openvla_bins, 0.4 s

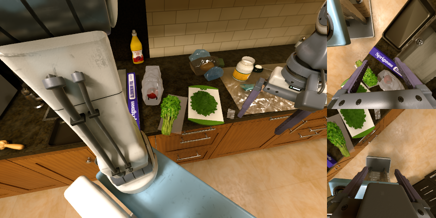R 248 30 362, 0 63 78, 82 44 -36, 80. L -183 -48 516, 0 63 78, -82 -44 36, 80. Camera 599, 0 -63 -78

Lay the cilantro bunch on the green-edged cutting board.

128 128 128 128 128 128 255 139 128 135 128 125 124 255
